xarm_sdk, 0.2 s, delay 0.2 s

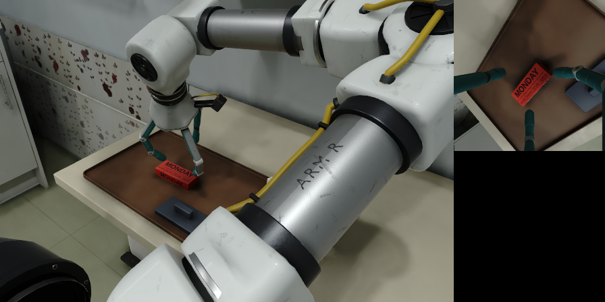R 556 57 891, 38 15 -91, -92 -2 -39, 79, tips 0 -46 200, 40 23 199, -40 23 199. Camera 50 -319 1337, 72 39 -57, 50 -87 4
arm.set_servo_cartesian([555.7, 57.2, 890.7, -157.1, 7.5, -85.4])
arm.set_gripper_position(385)
arm.move_thumb(0.0, -45.9, 199.5)
arm.move_index(40.0, 23.1, 199.4)
arm.move_middle(-39.7, 23.2, 199.4)

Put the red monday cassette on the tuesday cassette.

arm.set_servo_cartesian([559.2, 92.2, 864.4, -163.2, 8.1, -93.0])
arm.set_gripper_position(388)
arm.move_index(40.3, 23.4, 199.4)
arm.move_middle(-40.0, 23.4, 199.4)
